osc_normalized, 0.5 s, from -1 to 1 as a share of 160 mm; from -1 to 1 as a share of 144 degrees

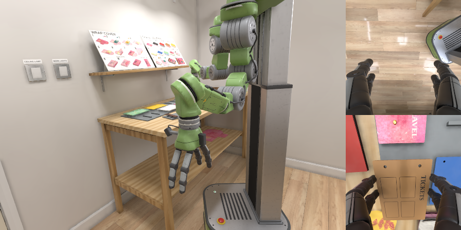R 232 -688 68, 1 0 -100, 83 -56 1, 110, tips 18 -64 147, 18 62 147, -18 62 147, -18 -63 147. L 290 509 6, 0 0 -100, -56 -83 0, 126, tips 18 74 147, 18 -74 147, -18 -74 147, -18 74 147. Base. Camera 286 1011 324, 9 -96 -25, -99 -8 -7

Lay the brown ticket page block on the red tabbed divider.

[-0.101, 0.220, 0.013, 0.000, 0.000, 0.002, -0.51, 0.000, 0.000, 0.000, 0.000, 0.000, 0.000, 0.000, 0.006, 0.000, 0.000, -0.006, 0.000, 0.000, 0.000, 0.000, 0.000, 0.000, 0.000, -1.00, 0.000, 0.000, 0.000, 0.000, 0.000, 0.000, 0.000, 0.000, 0.000, 0.000, 0.000, 0.000, 0.000, 0.000, 0.000]
